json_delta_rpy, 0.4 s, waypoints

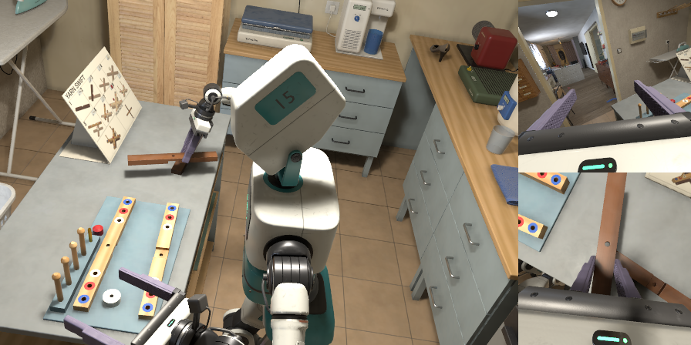R 364 -483 83, 30 18 -94, 25 -96 -10, 39. L 417 404 406, 90 -44 -7, -44 -89 -10, 128. Base. Camera 223 953 1151, -7 -79 -61, -99 -1 13

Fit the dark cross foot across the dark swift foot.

{"right": {"position": {"x": -37.1, "y": -123.9, "z": -14.2}, "rotation": {"roll": 1.9, "pitch": 0.2, "yaw": -24.8}, "grip": 0.00}, "left": {"position": {"x": -0.2, "y": 0.3, "z": 0.3}}}
